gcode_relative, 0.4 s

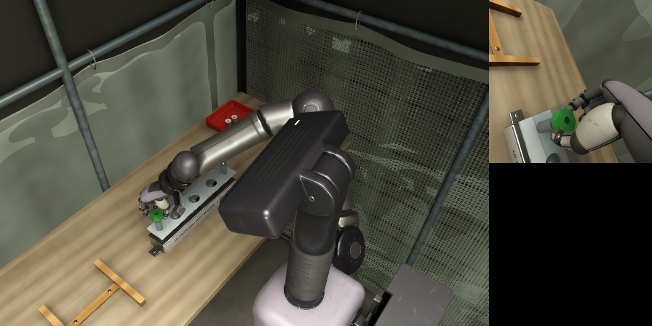R 491 -38 127, -1 0 -100, 88 47 -1, 14, tips 11 21 104, 13 58 105, 5 36 56, -8 34 51. Base. Camera -101 347 977, 44 -55 -71, -79 -62 -1

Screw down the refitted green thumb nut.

G91 G1 X0.2 Y0.5 Z-0.1 A0.2 B-0.1 C-44.3 S0.2
M100 (thumb) 1.4 0.7 0.2
M100 (middle) 0.1 1.0 -1.9
M100 (ring) 0.0 1.0 -3.0
